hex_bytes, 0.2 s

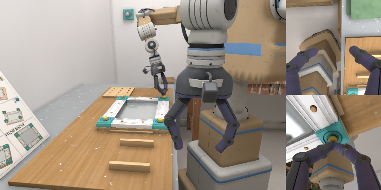R 94 295 956, 23 96 -18, 62 0 79, 0, tips 0 -6 144, 0 5 145. L 100 204 331, 0 100 0, -99 0 14, 58, tips 0 38 146, 0 -37 146. Base. Camera 374, -1 30 95, 100 3 0

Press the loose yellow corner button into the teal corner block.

7D87EF69A800800800A4580065E8328009F385A7FB8068008008008008A8800800800800800800800800800
